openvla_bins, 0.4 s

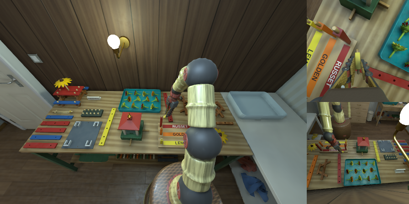R 124 103 1009, -17 71 68, -46 -67 59, 17. Base. Camera 926, 0 -67 -74

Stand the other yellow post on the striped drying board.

187 143 106 149 179 111 14 128 128 128
